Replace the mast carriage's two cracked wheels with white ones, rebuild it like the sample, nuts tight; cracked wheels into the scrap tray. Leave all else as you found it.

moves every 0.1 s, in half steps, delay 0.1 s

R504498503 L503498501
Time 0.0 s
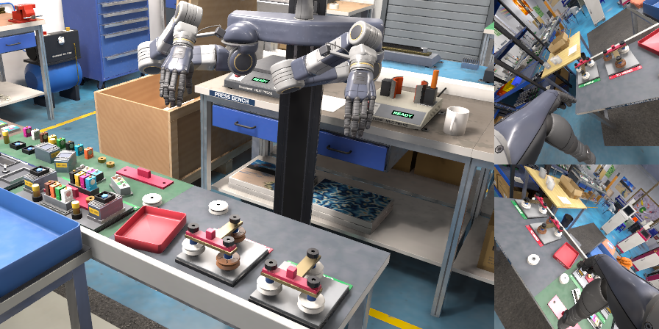C525 R458616606500600500482500402096t515488623i521606624m504606625r487607622l472604602e422608683 L571620573500600500518500598096t515512623i521394624m504394625r487393622l472396602e534609644

R504494503 L503496501
R503484501e501486497 L504486503e500486500
R503472501e500472500 L502472504e500472500
R504460503e501462497 L502460504e500464500
R502450504e502458495 L504450503e501458497
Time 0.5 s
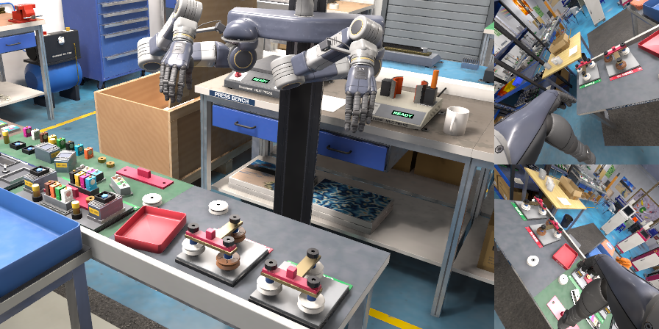C525 R458610606500600500482500402096t515488623i521606624m504606625r487607622l472604602e422602683 L571615573500600500518500598096t515512623i521394624m504394625r487393622l472396602e534604644

R503450501e502456495 L503450501e501456497
R503456501e501458497 L503458501e501460497
R504458503e500458500 L504460503e500458500
R502458504e500460500 L504458503e500458500
R502458504e501460497 L504458503e502460499
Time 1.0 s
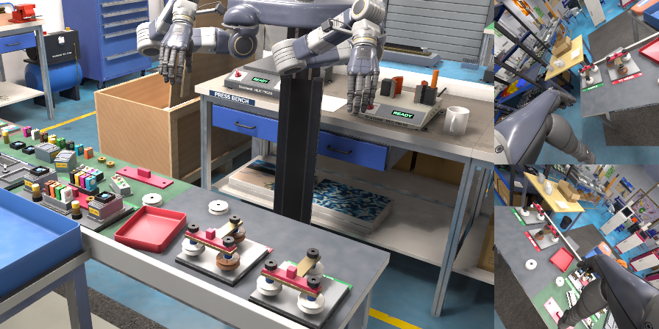C525 R458598606500600500482500402096t515488623i521606624m504606625r487607622l472604602e422590683 L571602573500600500518500598096t515512623i521394624m504394625r487393622l472396602e534591643

R503464501e501466497 L503466501e501468497
R503462501e501464497 L503464501e501466497
R503458501e500460500 L503458501e501460497
R504458503e500460500 L504458503e500460500
R504464503e499468498 L502466504e500466500
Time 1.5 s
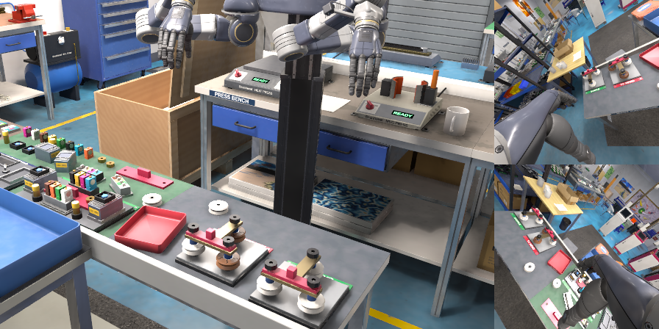C525 R458586606500600500482500402096t515488623i521606624m504606625r487607622l472604602e423579683 L571590573500600500518500598096t515512623i521394624m504394625r487393622l472396602e534581643

R502464504e499466498 L502466504e500466500
R504466503e498464501 L503466501e498464501
R504476503e499474503 L503476501e498472501
hold
hold
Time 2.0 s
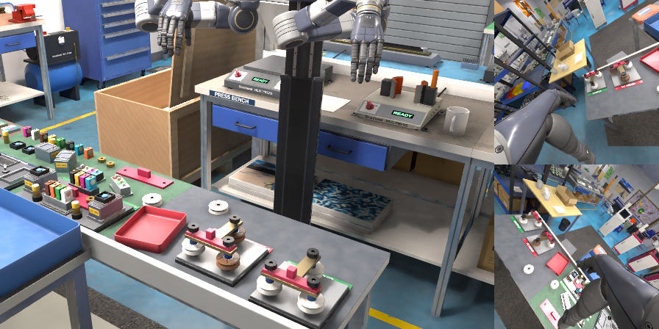C525 R458580606500600500482500402096t515488623i521606624m504606625r487607622l472604602e422572684 L571585573500600500518500598096t515512623i521394624m504394625r487393622l472396602e534574644

hold
R503496501
hold
hold
B504503497
L504498503 B512508491
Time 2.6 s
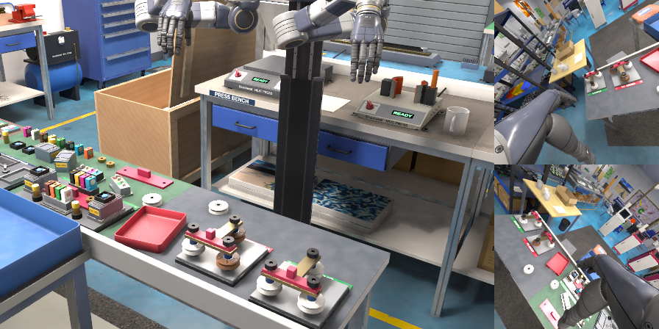C525 R458580606500600500482500402096t515488623i521606624m504606625r487607622l472604602e423572683 L571585573500600500518500598096t515512623i521394624m504394625r487393622l472396602e534574643

B522513483
B530517477
B537522473
B543525468
B548528464
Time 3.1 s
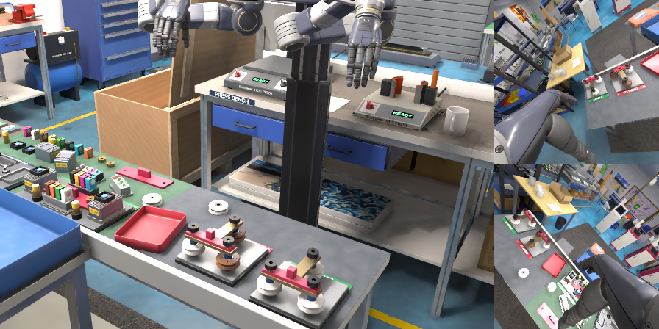C525 R455580595500600500473500404096t515488623i521606624m504606625r487607622l472604602e427572675 L565585552500600500527500596096t515512623i521394624m504394625r487393622l472396602e535574625

B552529461
B554530460
B554531460
B553531460
B551529462
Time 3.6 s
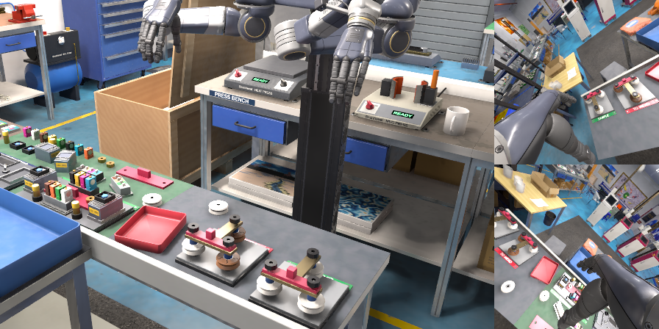C525 R449580581500600500460500408096t515488623i521606624m504606625r487607622l472604602e433572663 L552585522500600500540500592096t515512623i521394624m504394625r487393622l472396602e532574597

B547527465
B541524468
B535521473
B528516479
B520512485
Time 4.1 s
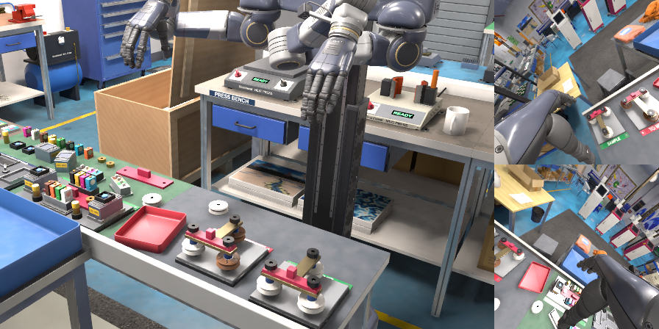C525 R442580568500600500449500414096t515488623i521606624m504606625r487607622l472604602e436572653 L538585498500600500551500586096t515512623i521394624m504394625r487393622l472396602e526574576

B511507491
hold
hold
hold
hold
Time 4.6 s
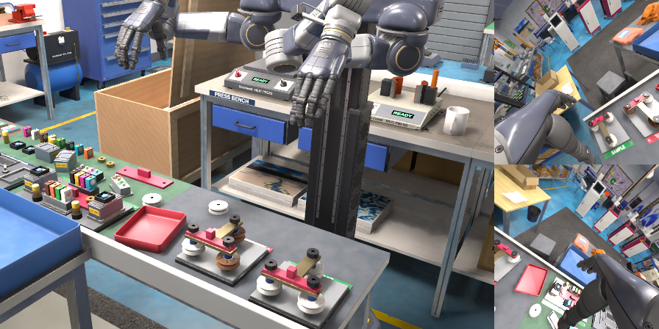C525 R441580568500600500447500415096t515488623i521606624m504606625r487607622l472604602e437572652 L535584495500600500553500585096t515512623i521394624m504394625r487393622l472396602e526574574

hold
hold
hold
hold
hold
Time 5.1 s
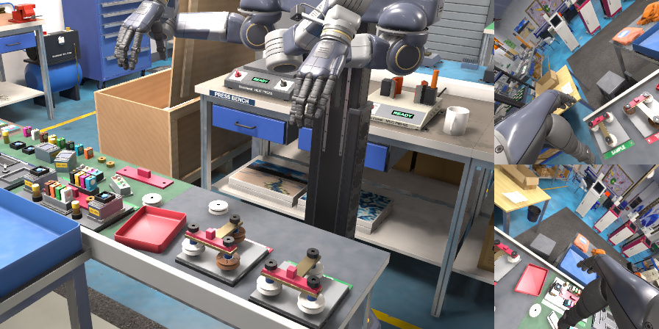C525 R441580566500600500447500415096t515488623i521606624m504606625r487607622l472604602e437572652 L534585494500600500553500585096t515512623i521394624m504394625r487393622l472396602e526574573

hold
E505505
E525524
E550548
E566563
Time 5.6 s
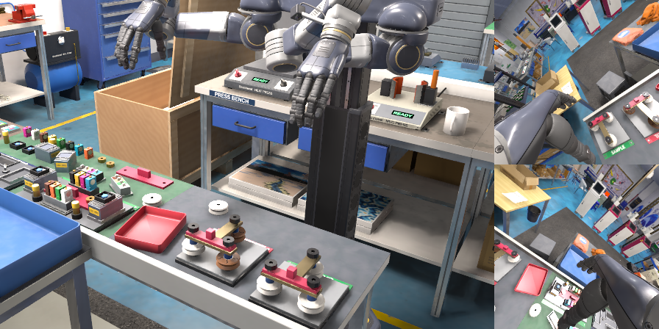C525 R441580567500600500447500415096t515488623i521606624m504606625r487607622l472604602e437572652 L534585494500600500553500585096t515512623i521394624m504394625r487393622l472396602e526574573

E560558
hold
hold
hold
hold
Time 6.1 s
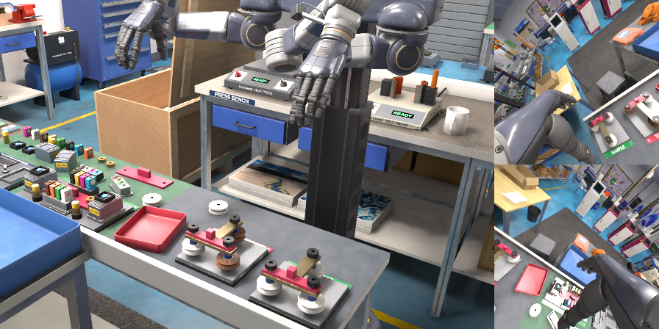C525 R441580567500600500447500415096t515488623i521606624m504606625r487607622l472604602e437572652 L534585494500600500553500585096t515512623i521394624m504394625r487393622l472396602e526574573

hold
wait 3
L506498498
L508494495496498498500
L512490490492496495500e502514492
L518488487490494495500e504520483
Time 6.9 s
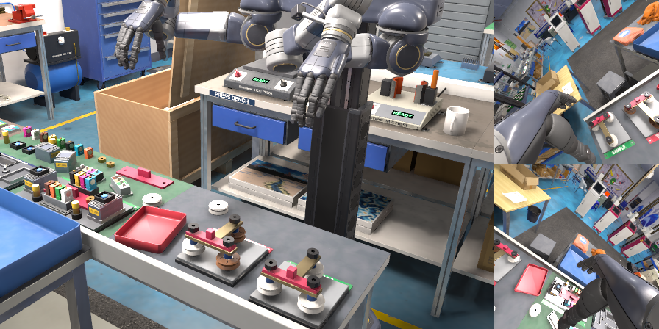C525 R441580567500600500447500415096t515488623i521606624m504606625r487607622l472604602e437572652 L535584493502600498552501585096t515512623i521394624m504394625r487393622l472396602e526575573

L522484482487492494500e505526478
L525478480484492493500e505530478
L527474479480492491500e507534477
L527470476476490489500e511536472
L527468476474490485500e515542467
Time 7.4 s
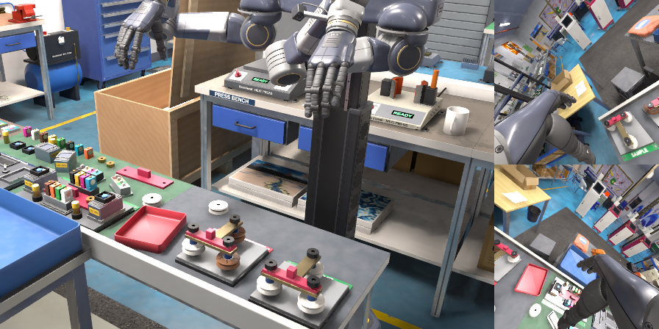C525 R441580567500600500447500415096t515488623i521606624m504606625r487607622l472604602e437572652 L542577486511598481545512588096t515512623i521394624m504394625r487393622l472396602e528583566

L526466477473492484500e516546469
L522464479472492482500e521548466
L518464484471492480500e526554462
L512466485469496477500e530558465
L504470491468498475500e538560462
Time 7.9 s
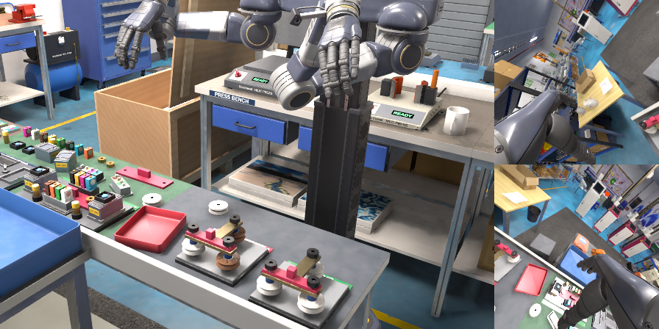C525 R441580567500600500447500415096t515488623i521606624m504606625r487607622l472604602e437572652 L547568480528587459542527587096t515512623i521394624m504394625r487393622l472396602e534597557

L494474494470500474500e541560464
L486482497470502471500e547560466
L477494500471506469500e552562470
L467508504475508468500e557562474
L458522508477512467500e562560478
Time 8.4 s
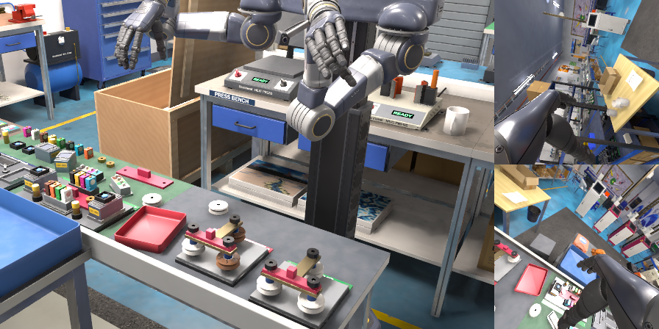C525 R441580567500600500447500415096t515488623i521606624m504606625r487607622l472604602e437572652 L543563478548561437554537576096t515512623i521394624m504394625r487393622l472396602e547613548

L451538512480516465500e567560482
L447556517485518465500e568556488
L446574522490522466500e570554494
L444592528494524468500e572552497
L447608529501526471500e574546501
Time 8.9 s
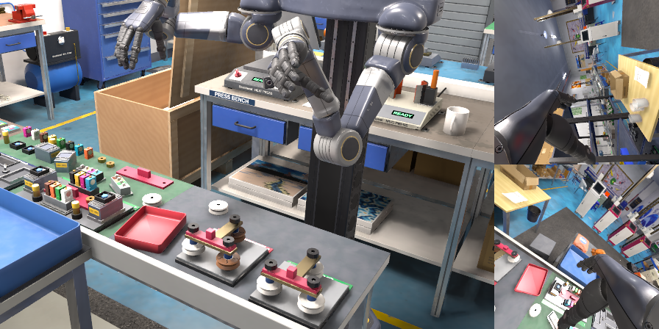C525 R441580567500600500447500415096t515488623i521606624m504606625r487607622l472604602e437572652 L526580483550532419578524558096t515512623i521394624m504394625r487393622l472396602e566629545

L458622519514530477500e575536495
L479620501528528492500e573520485
L502602485538520507500e567506475
L518580479542514514500e559496470
L524568485543510516500e557492471
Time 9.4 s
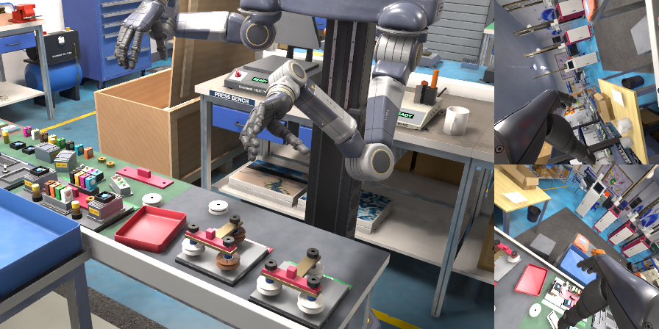C525 R441580567500600500447500415096t515488623i521606624m504606625r487607622l472604602e437572652 L520608483535546419590508543096t515512623i521394624m504394625r487393622l472396602e585634541

L526562493543508516500e556492477
L527560502541506517500e558494483
L530556510541504517500e557494485
L533552515541502517500e555494489
L532546520540502515500e553494495
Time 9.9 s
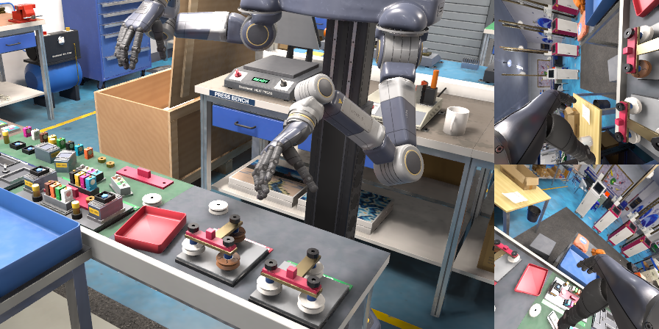C525 R441580567500600500447500415096t515488623i521606624m504606625r487607622l472604602e437572652 L528628484520581445591505540096t515512623i521394624m504394625r487393622l472396602e601632537

L531540523539502513500e550492497
L530534526537500514500e547492499
L528528530535498514500e544494503
L528522530532498513500e540494503
L527518528531496511500e538494504
